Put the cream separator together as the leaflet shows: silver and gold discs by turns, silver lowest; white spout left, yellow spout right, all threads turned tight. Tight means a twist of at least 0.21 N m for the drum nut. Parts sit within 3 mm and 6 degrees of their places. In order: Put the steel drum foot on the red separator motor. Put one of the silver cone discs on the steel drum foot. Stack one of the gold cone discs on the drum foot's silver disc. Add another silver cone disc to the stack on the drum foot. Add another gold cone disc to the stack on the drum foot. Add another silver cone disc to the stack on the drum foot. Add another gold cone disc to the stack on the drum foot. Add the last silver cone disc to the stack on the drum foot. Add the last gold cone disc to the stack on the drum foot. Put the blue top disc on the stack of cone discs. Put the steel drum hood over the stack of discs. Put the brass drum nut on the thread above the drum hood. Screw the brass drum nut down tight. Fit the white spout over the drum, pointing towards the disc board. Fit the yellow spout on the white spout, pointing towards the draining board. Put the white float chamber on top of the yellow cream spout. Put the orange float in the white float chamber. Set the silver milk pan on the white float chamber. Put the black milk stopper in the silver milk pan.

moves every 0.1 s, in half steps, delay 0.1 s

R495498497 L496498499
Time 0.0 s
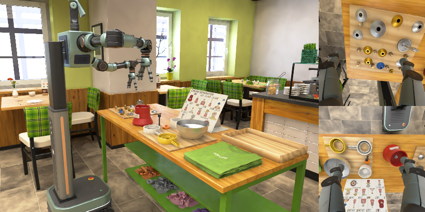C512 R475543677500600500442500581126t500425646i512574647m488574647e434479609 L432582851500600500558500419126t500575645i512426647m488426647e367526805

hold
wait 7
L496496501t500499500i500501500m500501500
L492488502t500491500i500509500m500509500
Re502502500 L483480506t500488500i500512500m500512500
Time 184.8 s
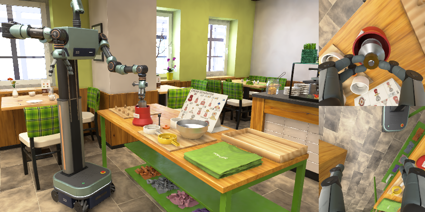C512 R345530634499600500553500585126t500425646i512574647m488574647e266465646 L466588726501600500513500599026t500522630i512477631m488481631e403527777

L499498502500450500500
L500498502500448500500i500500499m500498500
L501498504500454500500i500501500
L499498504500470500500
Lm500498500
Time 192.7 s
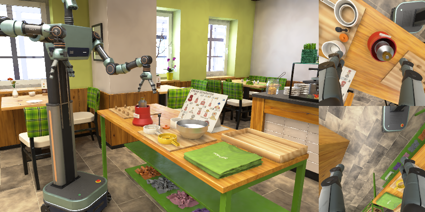C512 R368530582499600500539500592126t500425646i512574647m488574647e287465585 L476569710500600500414500550126t500575646i512426647m488426647e406530745

B534441527
B535439527
B536437528
B537437529
B538436529
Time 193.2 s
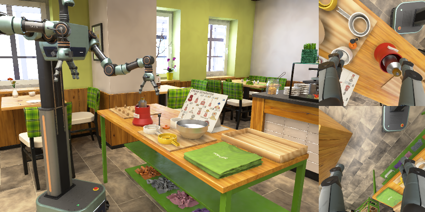C512 R385529554500600500530500595126t500425646i512574647m488574647e306465546 L481569691500600500409500542126t500575646i512426647m488426647e408530717

B538434529
B539433530
B539433531
B539434530
B539432530
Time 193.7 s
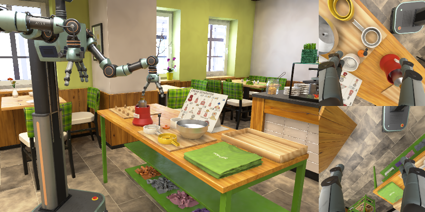C512 R409529522499600500520500598126t500425646i512574647m488574647e332465505 L490569669500600500405500532126t500575646i512426647m488426647e414530686

B538435529
B537436529
B537437529
B537437529
B536438528
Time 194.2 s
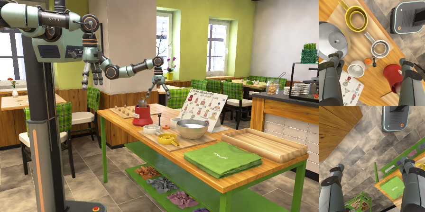C512 R436529494499600500509500600126t500425646i512574647m488574647e361465469 L500569648500600500402500521126t500575646i512426647m488426647e423530658

B534441527
B532444525
B531445525
B529449523
B528451522
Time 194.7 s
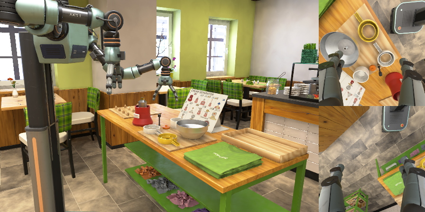C512 R461530472499600500500500600126t500425646i512574647m488574647e389465440 L511569631500600500401500512126t500575646i512426647m488426647e433530634

B527454520
B524458519
B521463517
B519465516
B518469514
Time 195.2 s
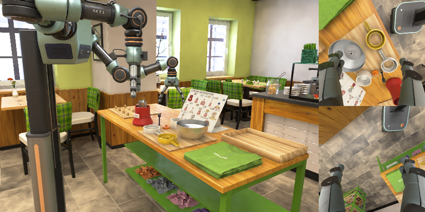C512 R481530457499600500493500600126t500425646i512574647m488574647e411465421 L520569620500600500400500506126t500575646i512426647m488426647e442530617

B515474512
B512478510
B510482508
B507487506
B505491504
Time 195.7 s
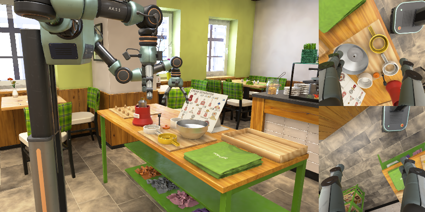C512 R492530450499600500489500599126t500425646i512574647m488574647e422465412 L525569614500600500400500502126t500575646i512426647m488426647e447530609

hold
hold
hold
hold
hold
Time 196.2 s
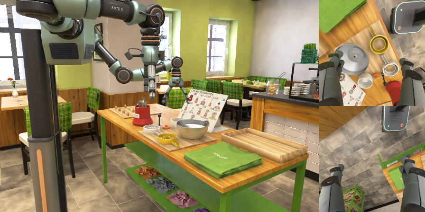C512 R492529450500600500489500599126t500425646i512574647m488574647e423465411 L525569614500600500400500502126t500575646i512426647m488426647e447530608

hold
L495488503500500498500
L487480513501498494500
L470480538501498487500
L452488560502498483500
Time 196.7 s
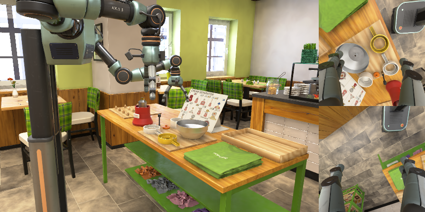C512 R493530450499600500489500599126t500425646i512574647m488574647e423465411 L521566619507600500400507501126t500575646i512426647m488426647e444533610

L440506576501498487500
L437524582499498496500
L442546579498496509500
L449562571498496517500
L453574564498498517500
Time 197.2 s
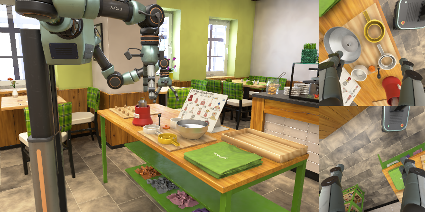C512 R492529450500600500489500599126t500425646i512574647m488574647e423465411 L508575636505600500400505498126t500575646i512426647m488426647e429539627

L455574562498498511500
L453576562
L451574561500496500500
L449576563
L453574562
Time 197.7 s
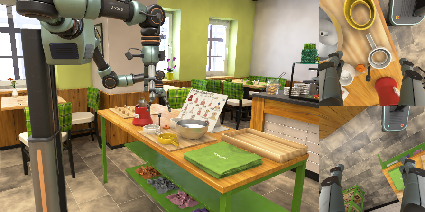C512 R492529450499600500489500599126t500425646i512574647m488574647e423465411 L496595653500600500400500496126t500575646i512426647m488426647e418540638

L455576562500498500500
L458576557502496500500
L465578543501496498500
L476576528
L487558515500498500500
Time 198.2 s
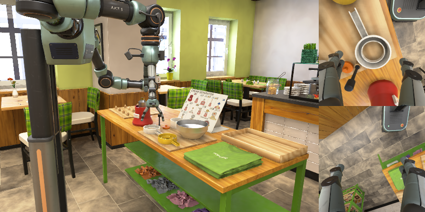C512 R492529450499600500489500599126t500425646i512574647m488574647e423465411 L486618666500600500400500493126t500575646i512426647m488426647e412539643

L495534505
L498516500
hold
hold
hold
hold
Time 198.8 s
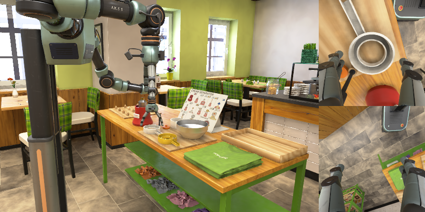C512 R492529450499600500489500599126t500425646i512574647m488574647e423465411 L486621666500600500400500493126t500575646i512426647m488426647e414539642

L498504500
L500514500
L500524500
L499532502
L497528503
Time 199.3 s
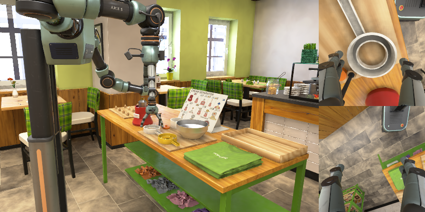C512 R492529450499600500489500599126t500425646i512574647m488574647e423465411 L486627666500600500400500493126t500575646i512426647m488426647e416539641

L498520500
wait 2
L498498500
hold
Lt500496500i500504500m500504500
L498502500t500488500i500512500m500512500
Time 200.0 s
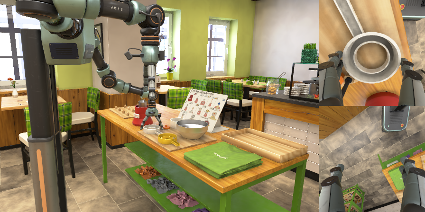C512 R492529450499600500489500599126t500425646i512574647m488574647e423465411 L486629666500600500400500493126t500575646i512426647m488426647e418539640

L499504502t500495501i500504501m500504501
Lt500500499i500501499m500500499
Lt500496502i500504501m500504501
Lt500485503i500513502m500512502
Lt500476503i500519503m500518503
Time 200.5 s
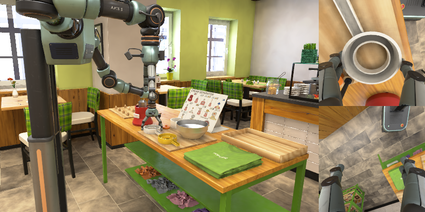C512 R492529450499600500489500599126t500425646i512574647m488574647e423465411 L487629666500600500400500493117t500568646i512434647m488434647e418539640

L498494500t500477503
L498490500t500477503i500520503m500519503
L498480500i500521503
L498468500
L496442501
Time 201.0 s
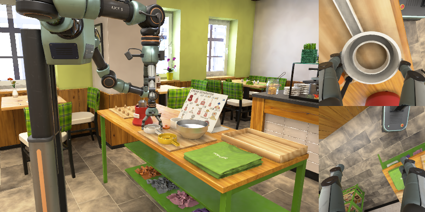C512 R492529450499600500489500599126t500425646i512574647m488574647e423465411 L487625666500600500400500493114t500565647i512434647m488435647e416539641

L498418500
L498406500500490500500
L497410503500478500500
L494426510500460500500
L493444516498444500500
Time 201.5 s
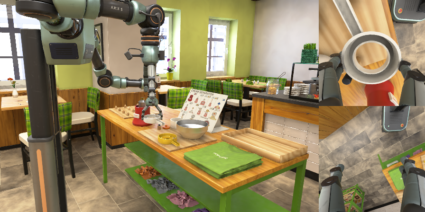C512 R492529450499600500489500599126t500425646i512574647m488574647e423465411 L486604667500600501402500478114t500565647i512434647m488435647e409537648

L490454527498434500500
L487460534500434500500
L483464541500434500500
L482466545500434500500
L480466548500434500500
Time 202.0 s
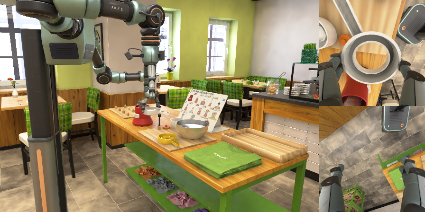C512 R492529450499600500489500599126t500425646i512574647m488574647e423465411 L484595675500600500428500431114t500565647i512434647m488435647e406532657

L482466545500434500500
L482466545500434500500
L482466545500436500500
L482466547500434498500
L482466547500434498500
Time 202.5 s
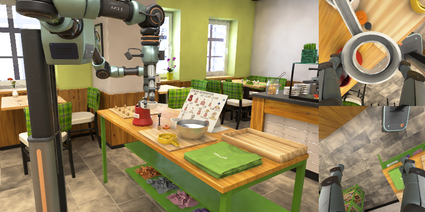C512 R492529450499600500489500599126t500425646i512574647m488574647e423465411 L479586687500600500479500402114t500565647i512434647m488435647e402523667

L482466545500436500500
L480466546500434500500
L482466545500434500500
L482466545500434500500
L482468545500436500500
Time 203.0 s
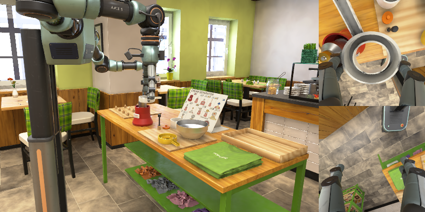C512 R492529450499600500489500599126t500425646i512574647m488574647e423465411 L475578699500600500538500407114t500565647i512434647m488435647e399514675

L480472546500436500500
L480476548500434500500
L481480550500434500500
L481484550500434500500
L479488552502436500500
